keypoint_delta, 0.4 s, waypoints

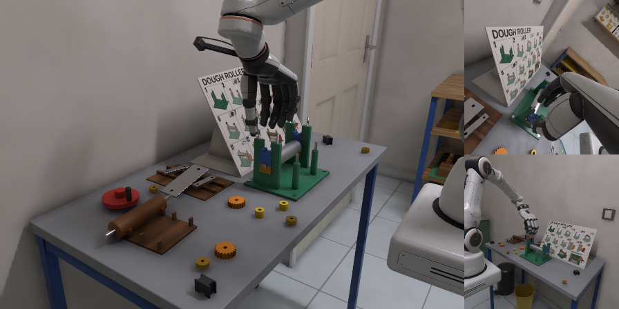R 72 312 968, 1 100 3, 51 -3 86, 49, tips 21 32 176, 30 102 178, 6 102 178, -18 103 173, -39 106 155. Base. Camera 496, 0 38 93, 100 -1 0

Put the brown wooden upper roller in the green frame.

R415460471530501489472499516t500499500i500501500m500501500r500501500l500501500
